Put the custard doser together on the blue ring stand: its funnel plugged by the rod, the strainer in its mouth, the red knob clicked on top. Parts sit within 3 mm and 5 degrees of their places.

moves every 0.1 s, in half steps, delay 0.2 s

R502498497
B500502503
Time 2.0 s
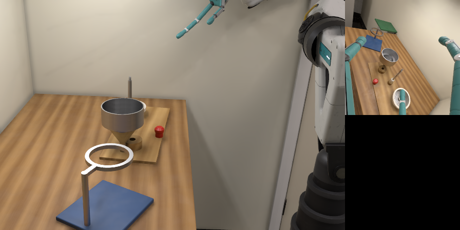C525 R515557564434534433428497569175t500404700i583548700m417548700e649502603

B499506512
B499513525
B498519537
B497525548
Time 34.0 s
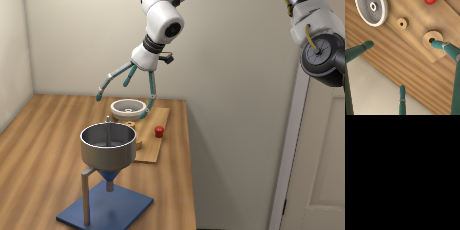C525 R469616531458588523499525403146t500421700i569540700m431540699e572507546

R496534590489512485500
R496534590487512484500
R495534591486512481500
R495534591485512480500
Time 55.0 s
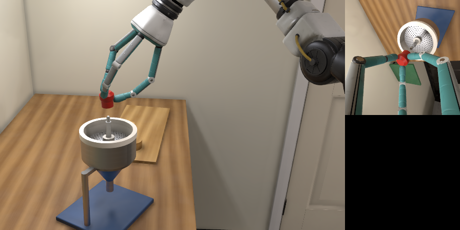C525 R473578447446584490557527422025t500481699i517509699m484509699e549507534

R506512502495500507500
R506512502
R504512501497500505500
R504510501497500505500
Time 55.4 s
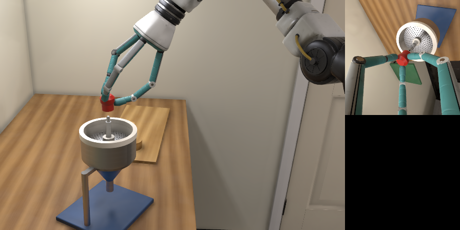C525 R473580447444582488556527422025t500481699i517509699m484509699e550509536

R504510501
R504510501
R503510499
R503512499
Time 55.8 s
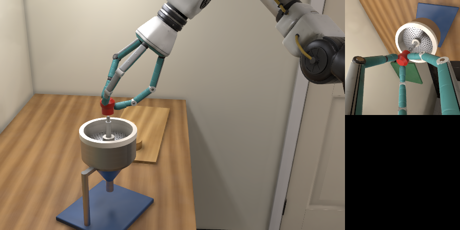C525 R473582448442580487556527421025t500481699i517509699m484509699e550512538

R503512499
R503512499
R503510499m508495497
R503510499
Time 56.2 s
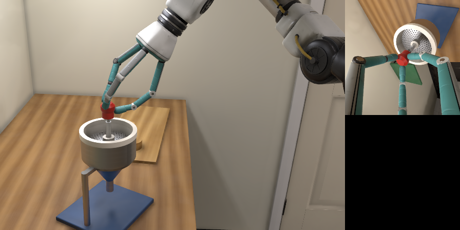C525 R473585448442580487555527421025t500481699i517509699m484509699e549512538

R504508498
R504506498
R504504498
hold
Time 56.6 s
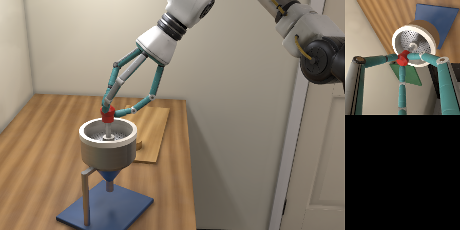C525 R473587448442580487555527421025t500481699i517509699m484509699e549513538

Rt501507498i489494496
R503498499t501509498i488493496m511495497
Rt501510497m512494496
Ri488493496
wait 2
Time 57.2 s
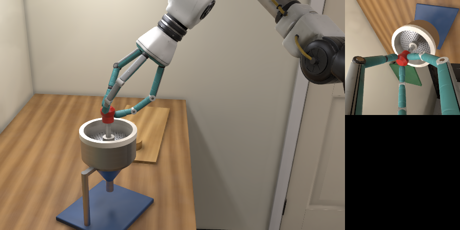C525 R473587448442580487555527421025t500481699i516509699m484508699e549513538

hold
R501502498i487492495m513494495
R501506498t501514495i481488492m520491492
R502510497t501518494i477486490m524488490
R504512498
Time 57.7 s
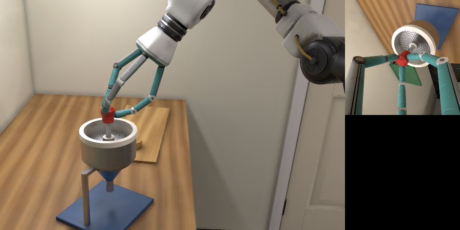C525 R473587448442580487555527421024t500481699i516509699m484508699e548513538

R503514499i478486491m524489491
hold
hold
hold
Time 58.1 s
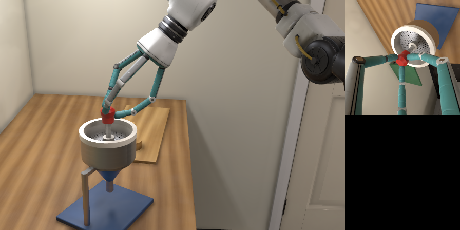C525 R473588448441580487555528421023t500481698i515509698m484508699e548513538

R501508498
R503504499
R503500499
R502496501
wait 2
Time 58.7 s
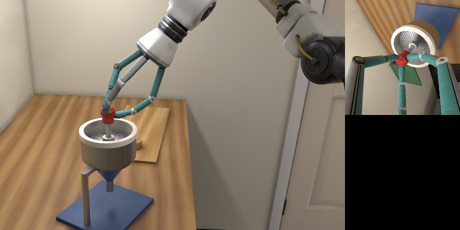C525 R473588448441580487555528421023t500481698i516509698m484508699e548513538

Ri478485490
hold
hold
Rt500509497i488492496m512495496
Rt500501500i499500500m500500501
